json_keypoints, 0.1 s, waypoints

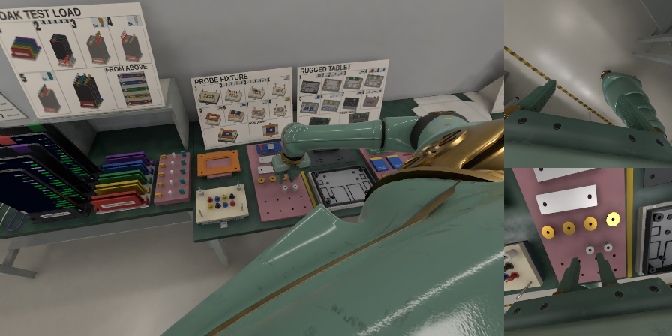R 331 -384 78, 1 0 -100, -44 -90 -1, 31. L 321 470 254, 0 0 -100, 0 -100 0, 110. Base. Head -38 53. Camera 96 -46 680, 47 -37 -80, -62 -79 0
{"right": {"points": [330.3, -384.3, 198.1, 342.6, -361.3, 78.2, 320.2, -406.9, 77.9]}, "left": {"points": [321.3, 470.5, 373.9, 321.4, 405.4, 253.9, 321.3, 535.4, 253.9]}, "base": [0.0, 0.0, 0.000], "head": [-0.664, 0.933]}

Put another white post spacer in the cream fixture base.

{"right": {"points": [327.8, -387.4, 167.0, 340.7, -365.3, 47.1, 316.4, -409.9, 47.0]}, "left": {"points": [321.8, 470.6, 373.6, 321.9, 405.7, 253.5, 321.8, 535.7, 253.6]}, "head": [-0.662, 0.933]}
